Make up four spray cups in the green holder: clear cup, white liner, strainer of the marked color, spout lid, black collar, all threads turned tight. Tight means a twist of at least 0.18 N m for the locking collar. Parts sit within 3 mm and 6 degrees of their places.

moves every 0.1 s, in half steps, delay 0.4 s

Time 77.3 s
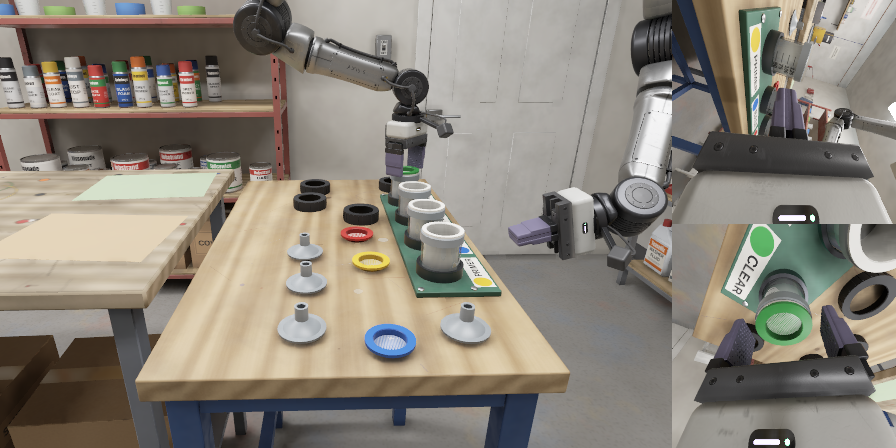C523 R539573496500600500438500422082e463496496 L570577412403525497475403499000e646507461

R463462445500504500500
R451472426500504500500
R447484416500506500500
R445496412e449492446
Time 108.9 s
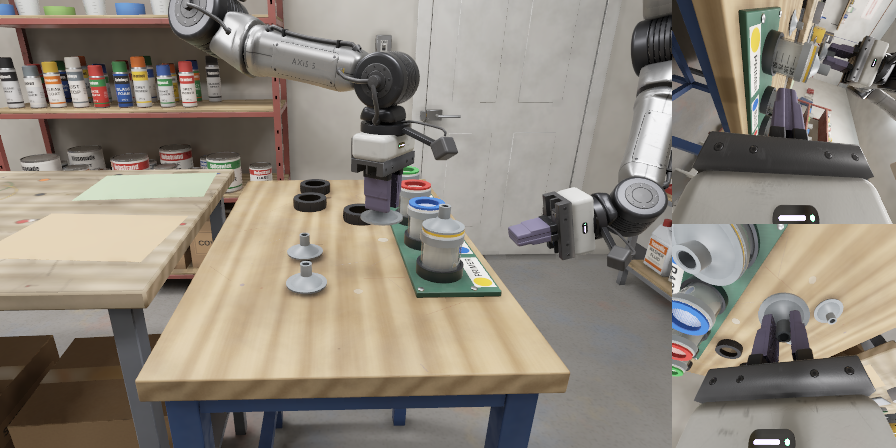C523 R519563412500600500442500418017e450497450 L570577412403525497475403499000e646507461

R548504557
R529514537
R515518522
R505514507
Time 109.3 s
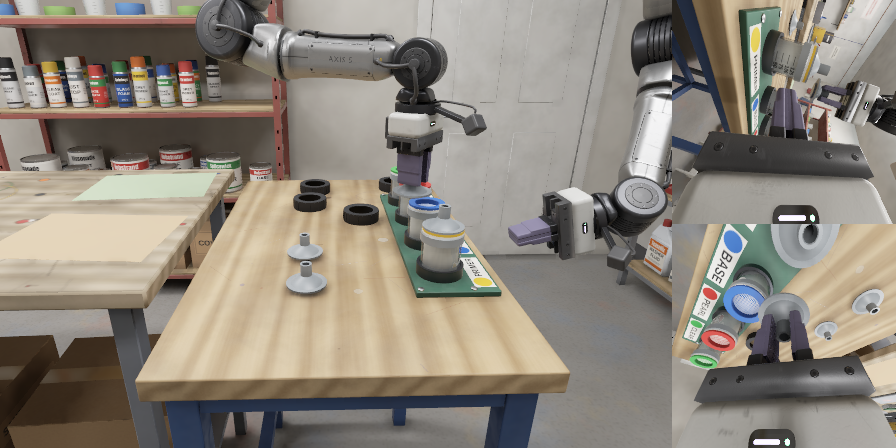C523 R533559430500600500442500419017e458502459 L570577412403525497475403499000e646507461

hold
R500500500
hold
hold
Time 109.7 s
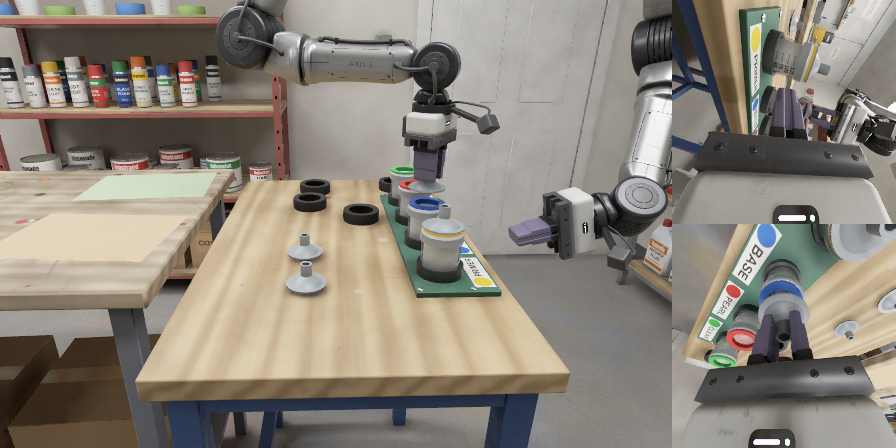C523 R540561439500600500442500418017e463504464 L570577412403525497475403499000e646507461

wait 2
R500512500
R500524500
R501528501
R501524501500500500523
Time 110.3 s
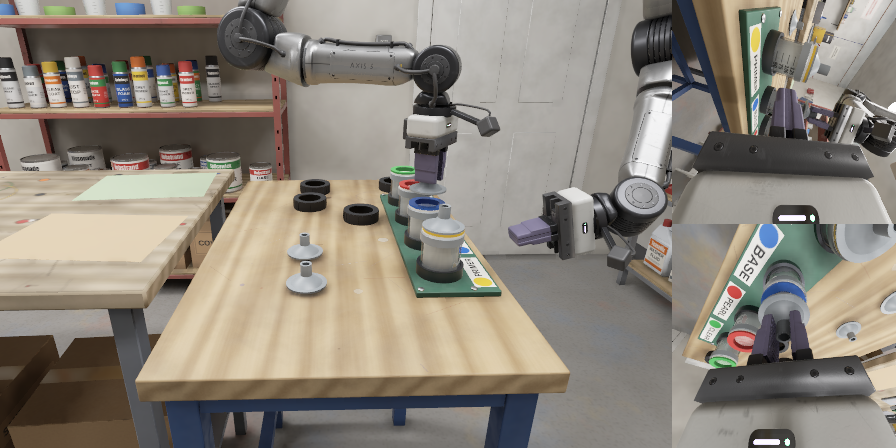C523 R541562439500600500442500418017e464505464 L570577412403525497475403499000e646507461

R500516500
R500510500
hold
hold
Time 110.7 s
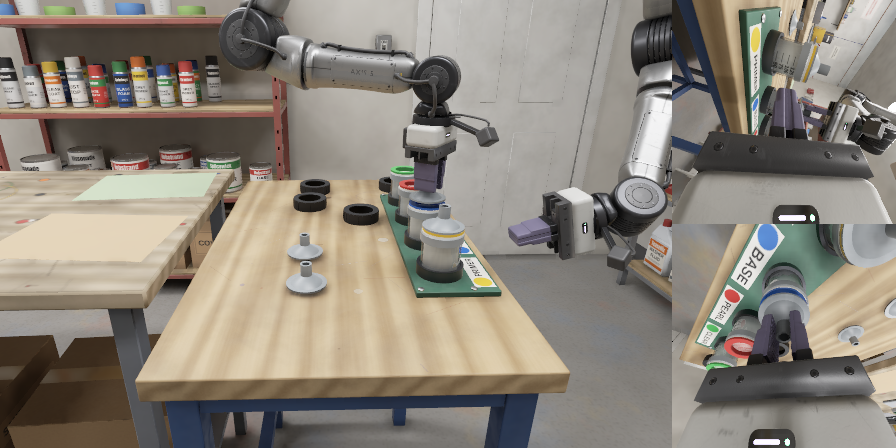C523 R541566439500600500442500418017e464505464 L570577412403525497475403499000e646507461

hold
hold
hold
hold
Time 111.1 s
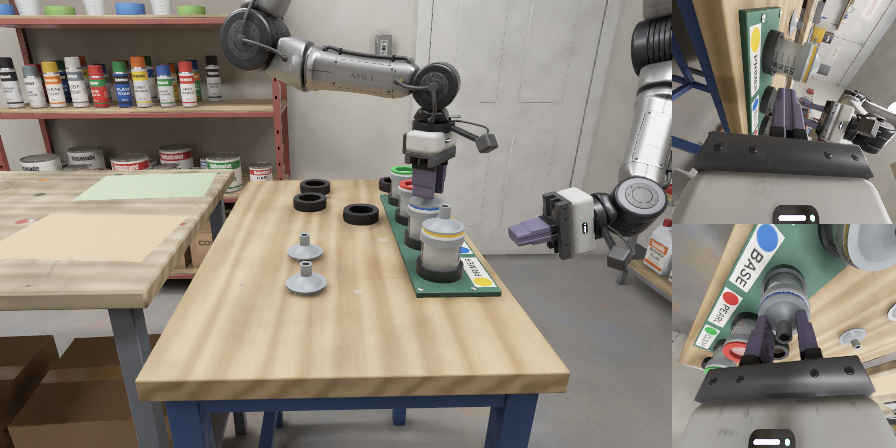C523 R541568439500600500442500418034e465505464 L570577412403525497475403499000e646507461

R500482500
R497464497
R485446489
R471442479
R446464461e448476477
R424498450e435468470 Le504498496
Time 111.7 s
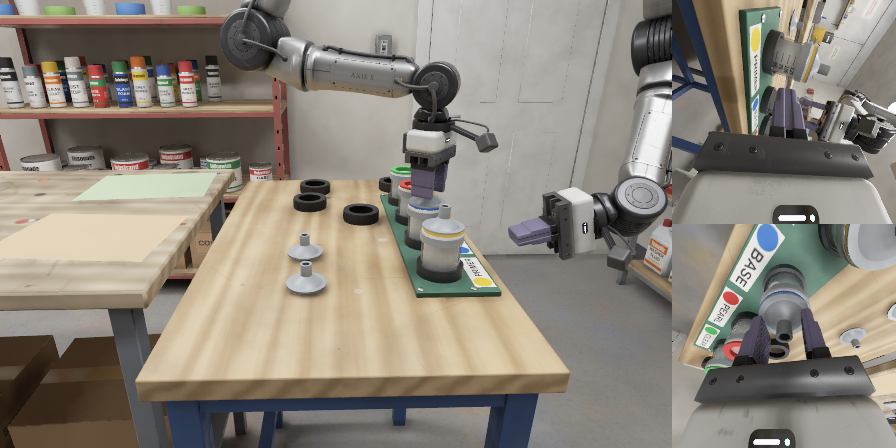C523 R541567439500600500442500418040e465505464 L570577412403525497475403499000e646507461

R412518442
R414524440499502499500
R415526442
R412526442500500500500
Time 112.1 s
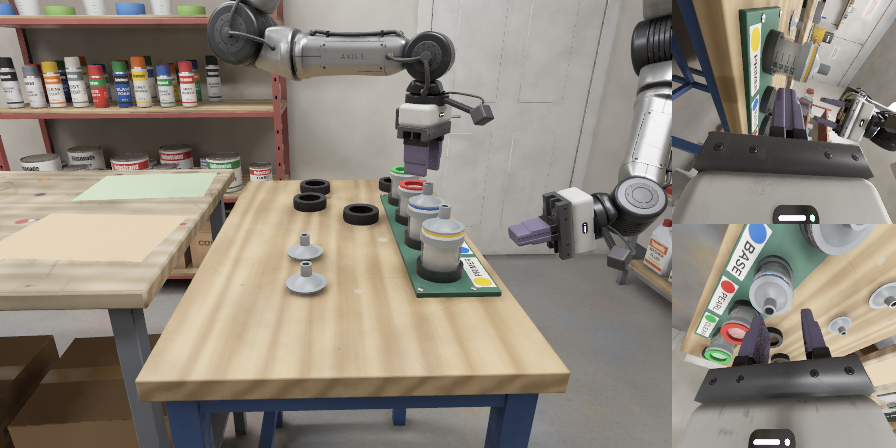C523 R535557435500600500442500418040e458502462 L570577412403525497475403499000e646507461

R414524440
R415526442
R414528443
R417530446
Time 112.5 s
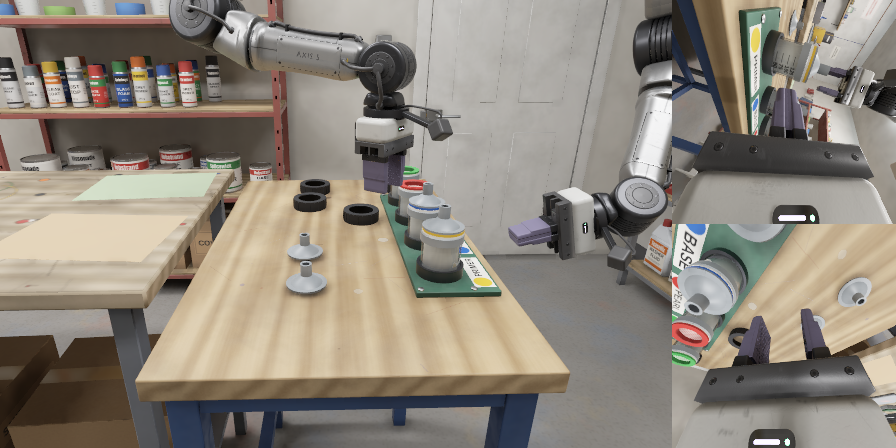C523 R517561423500600500441500419040e445495457 L570577412403525497475403499000e646506460

R434534456
R455538470
R477536484
R488528492
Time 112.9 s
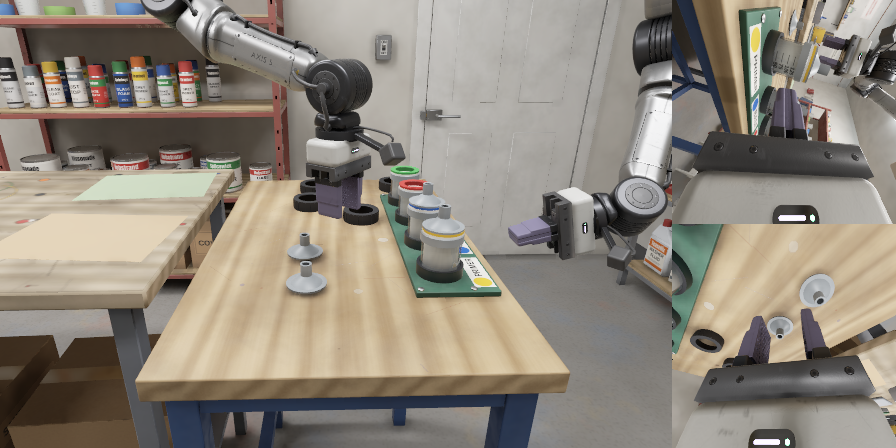C523 R499567410500600500442500419040e437488452 L570577412403525497475403499000e646506460

R497516497
hold
hold
hold
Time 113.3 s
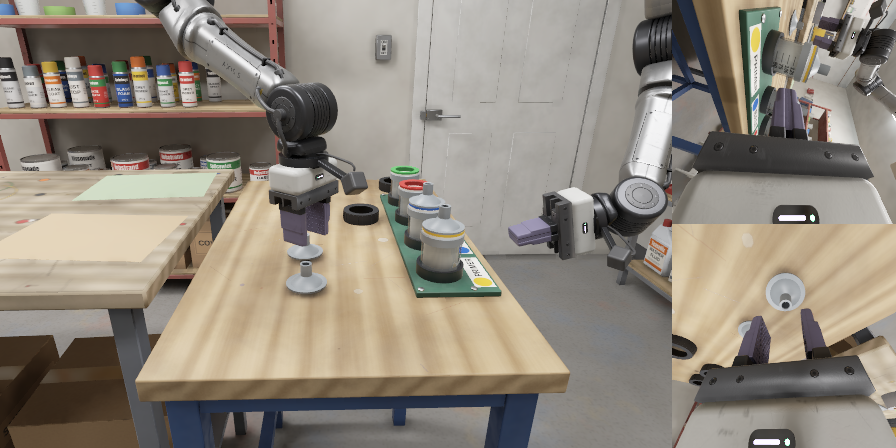C523 R489574403500600500442500419040e435486449 L570577412403525497475403499000e646506460

R500520503
R500540503
R500552503
R501548499500500500470
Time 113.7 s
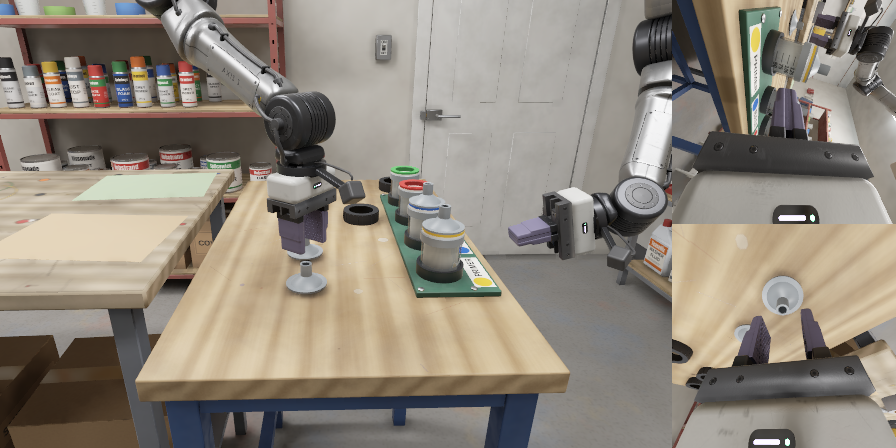C523 R488576403500600500442500419040e436487449 L570577412403525497475403499000e646506460

R500536500
R500522500
R499510501
R500504500
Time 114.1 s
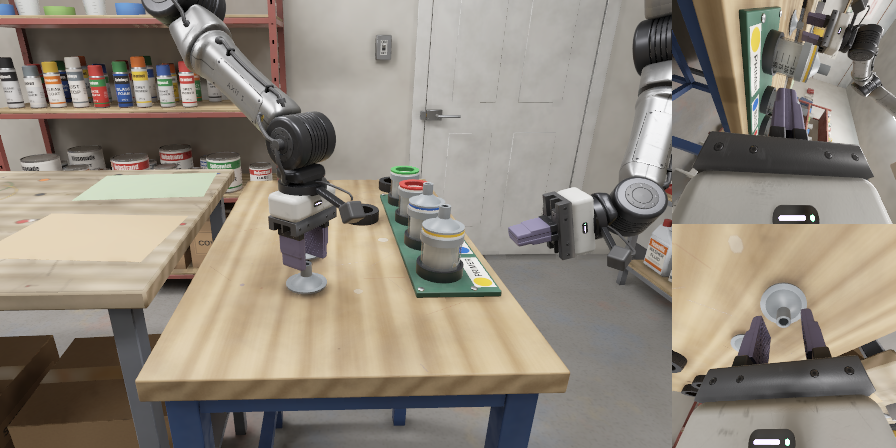C523 R488584403500600500442500419040e439490449 L570577412403525497475403499000e646507460

hold
hold
hold
hold
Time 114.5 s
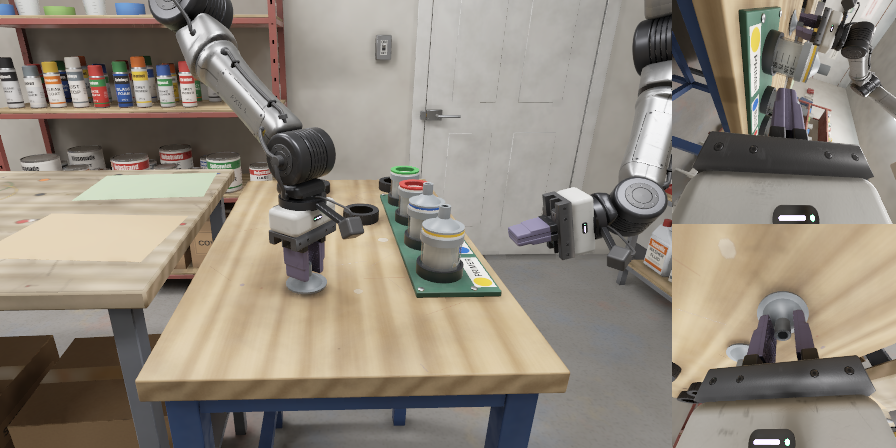C523 R488589403500600500442500419020e442492449 L570577412403525497475403499000e646506460

R503482503500500500504
R506464508
R518444522
R532436540
R548438557
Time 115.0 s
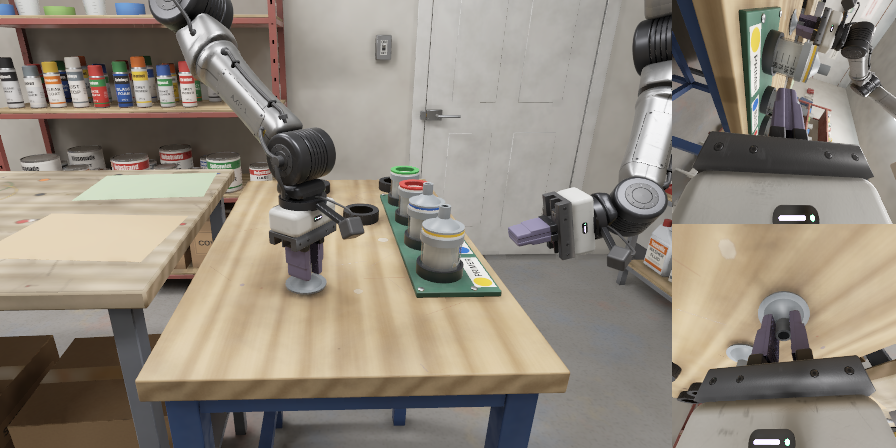C523 R488588403500600500442500419017e442492449 L570577412403525497475403499000e646506460

R557448571
R565458581
R568466583
R569472585
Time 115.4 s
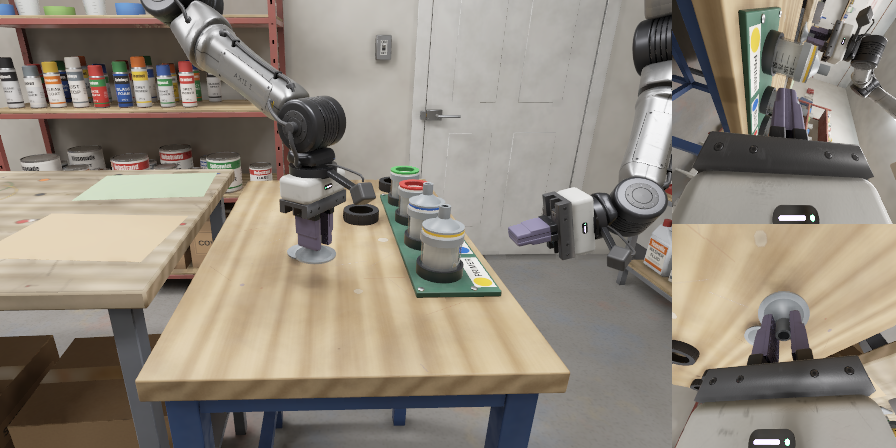C523 R493577409500600500442500419017e438489452 L570577412403525497475403499000e646506460

R569474585
R569474585e530522538
R568476583e534522539
R568476583e540522545
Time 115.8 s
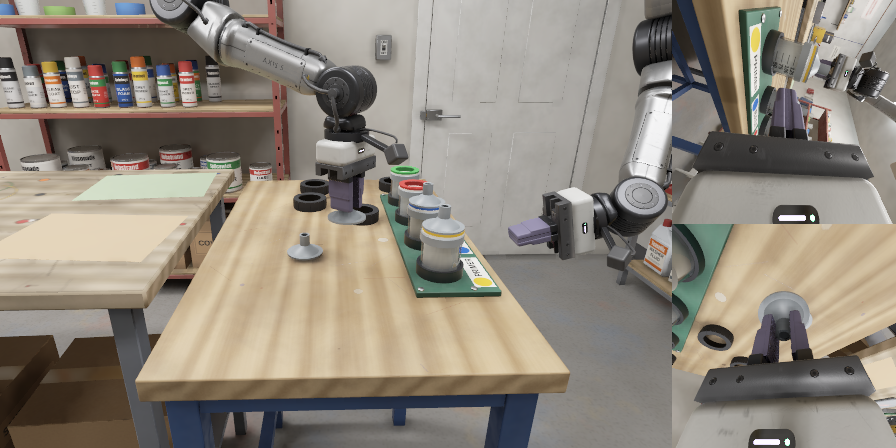C523 R506568426500600500442500419017e439490460 L570577412403525497475403499000e646506460

R569476585e545520549
R569480585
R568486583
R559496572
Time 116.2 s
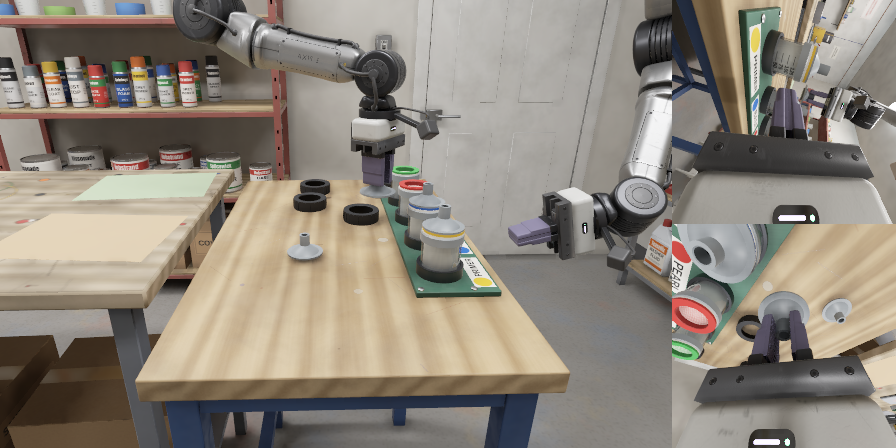C523 R520563443500600500442500419017e445494468 L570577412403525497475403499000e647507460

R545504557
R529514537
R517518520
R506512508
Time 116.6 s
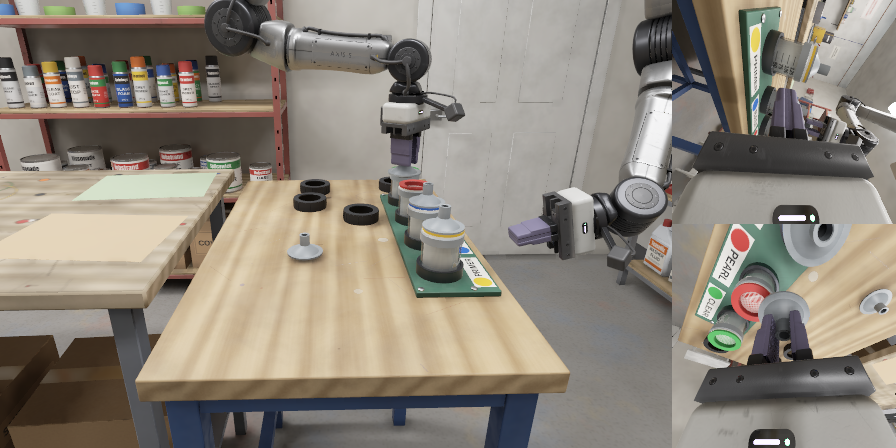C523 R534559461500600500442500419017e455498479 L570577412403525497475403499000e646507460

hold
hold
R500500500
hold
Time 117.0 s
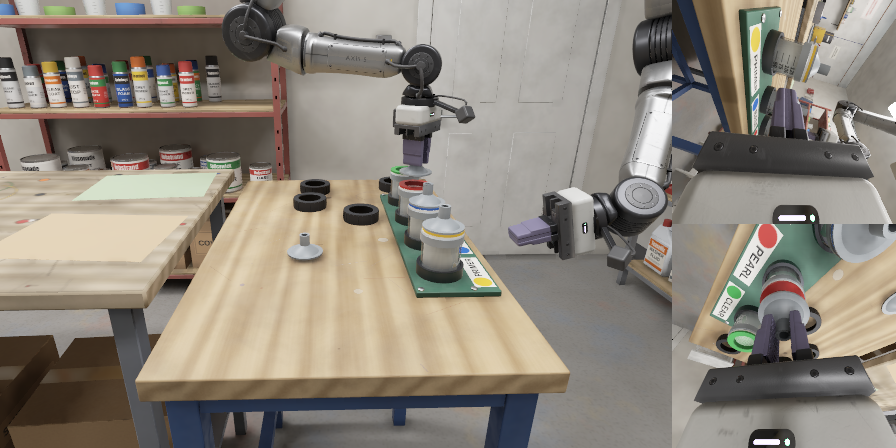C523 R540562468500600500442500419017e461500484 L570577412403525497475403499000e646507460

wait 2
R500512500
R501522499
R501526499
R500524500500500500523
R500518500
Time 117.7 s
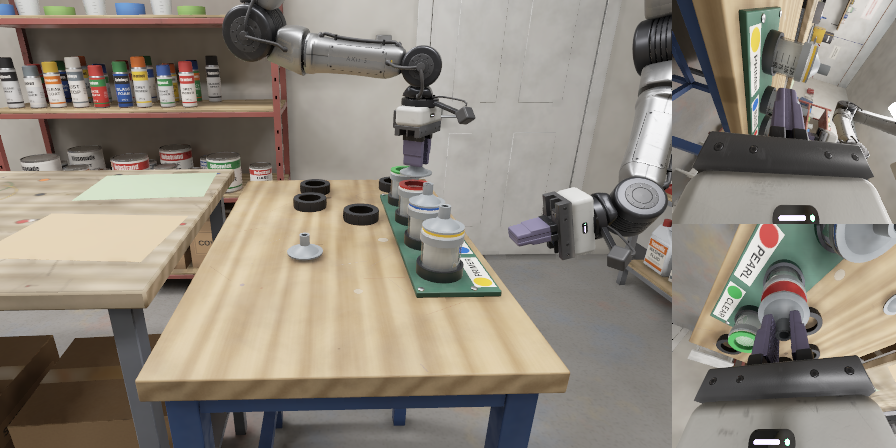C523 R540562468500600500442500419017e461500484 L570577412403525497475403499000e646507460

R500510500
hold
hold
hold
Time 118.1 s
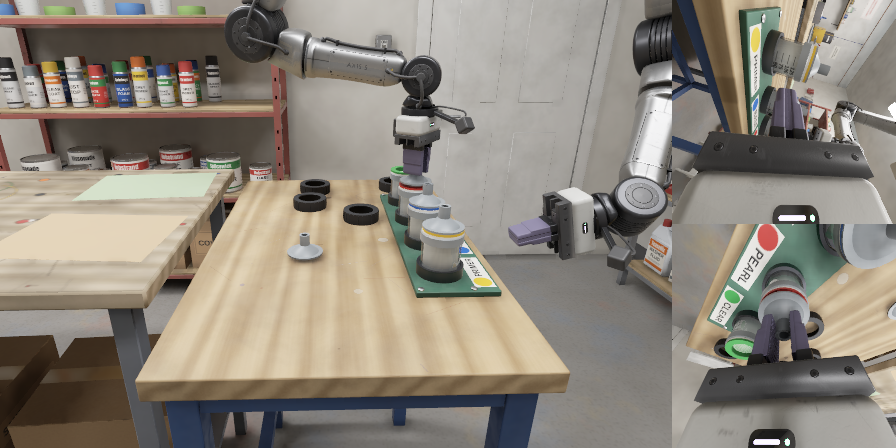C523 R540567468500600500442500419017e462500484 L570577412403525497475403499000e646507460

hold
hold
hold
R500482500
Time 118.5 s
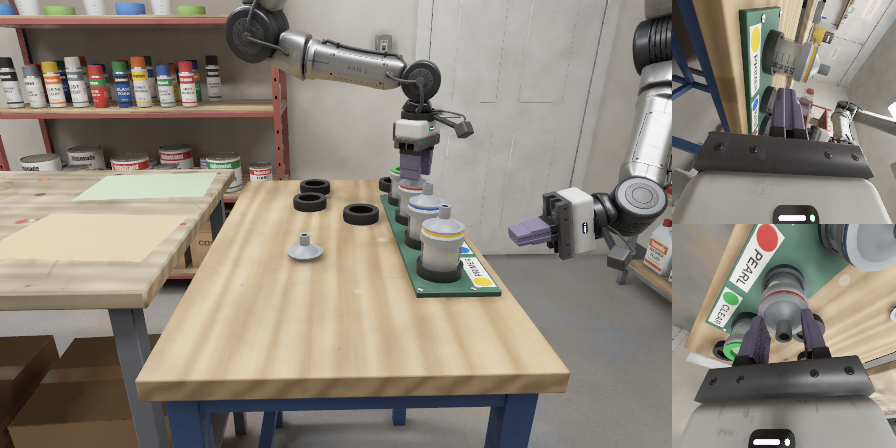C523 R540568468500600500442500419040e463501484 L570577412403525497475403499000e646507460

R499460499
R490438493e481492497
R477428484
R450448465
R426478451
R411510440
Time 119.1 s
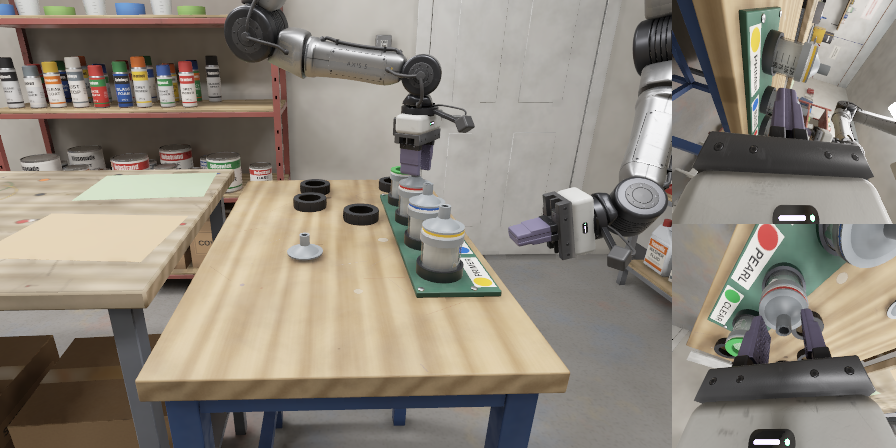C523 R540564468500600500442500419040e462500484 L570577412403525497475403499000e646507460

R411530440
R412540442
R412540442
R412538442
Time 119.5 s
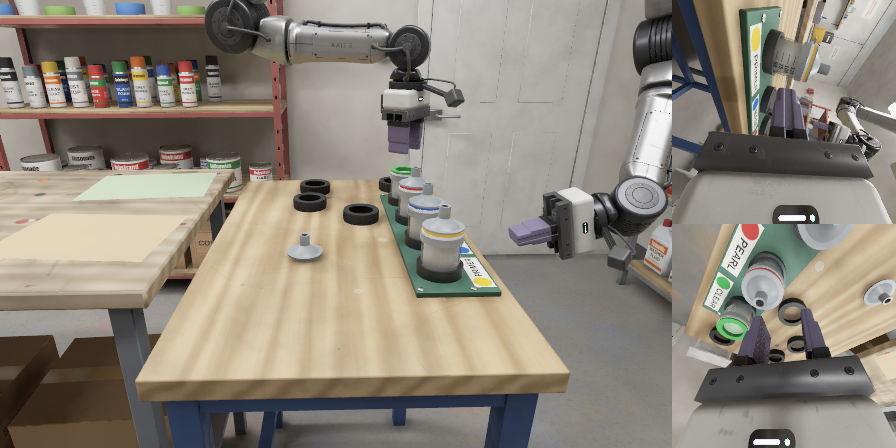C523 R531554462500600500442500419040e452496481 L570577412403525497475403499000e646507460

R414538443
R414540443
R415542444
R430540452
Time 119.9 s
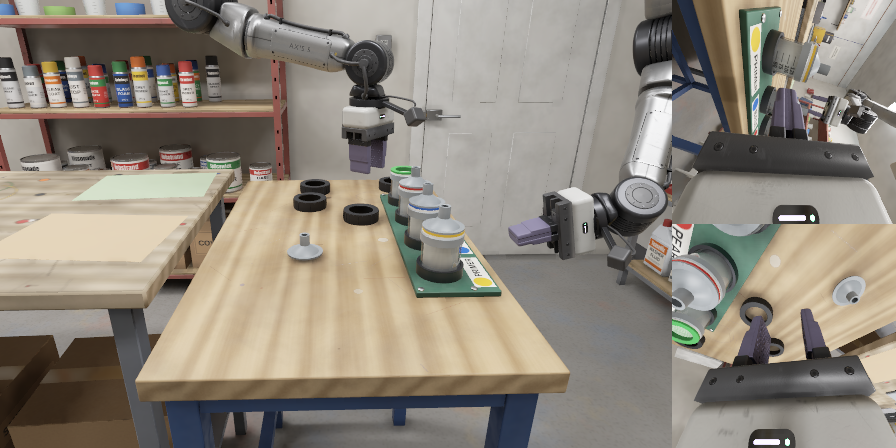C523 R512561449500600500442500419040e439488473 L570577412403525497475403499000e646507460

R444536463
R465530476
R480524487
hold
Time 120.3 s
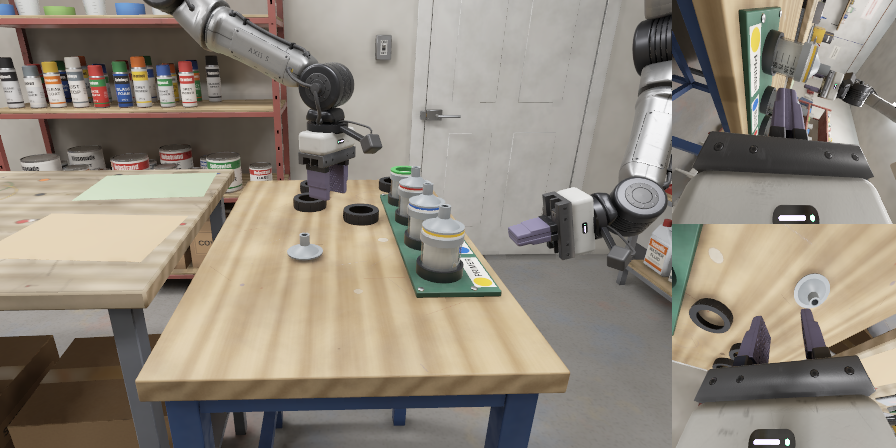C523 R494569437500600500442500419040e430481466 L570577412403525497475403499000e646507460

R500504500
hold
hold
hold
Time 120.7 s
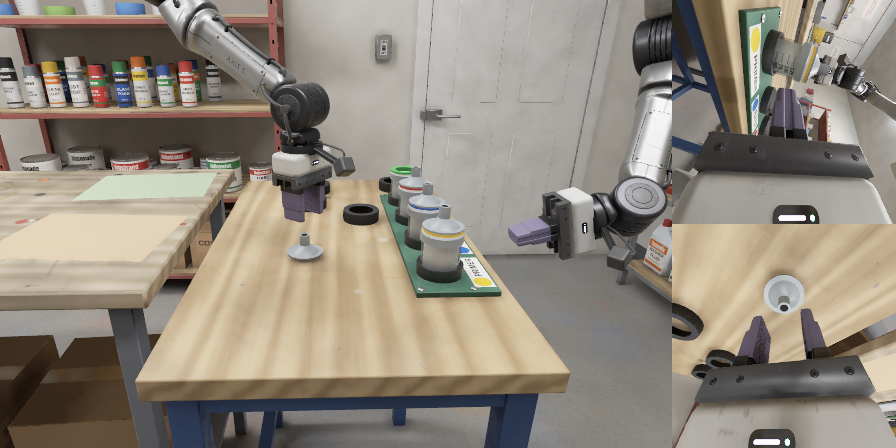C523 R486576431500600500442500419040e429480463 L570577412403525497475403499000e646507460

hold
R500500503
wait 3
R500520500
R500540497
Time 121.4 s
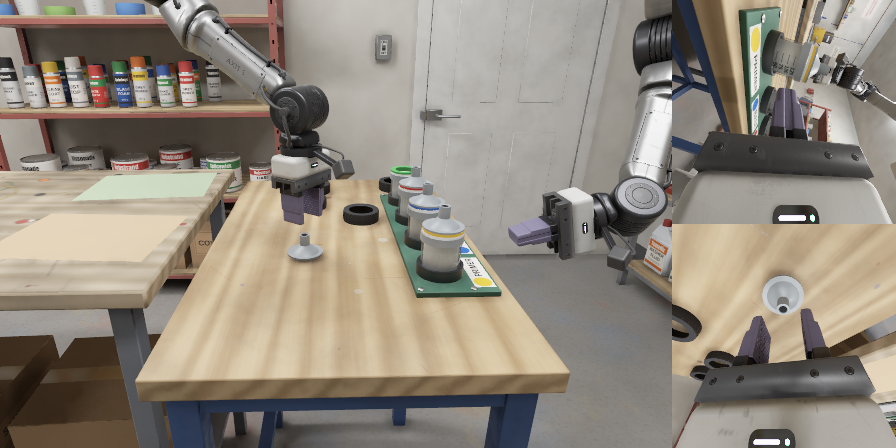C523 R486576432500600500442500419040e429480463 L570577412403525497475403499000e646507460

R501550499
R500548500500500500471
R500538500
R499522499
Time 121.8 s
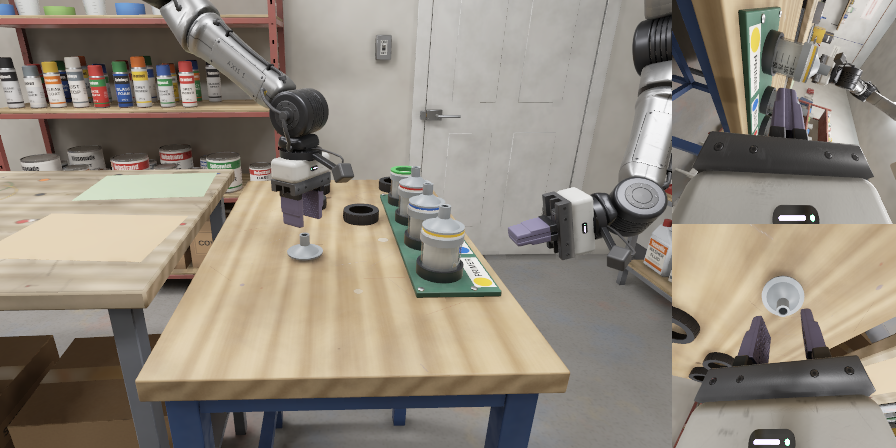C523 R486579432500600500442500419040e430481463 L570577412403525497475403499000e646507460

R499510499
hold
hold
hold
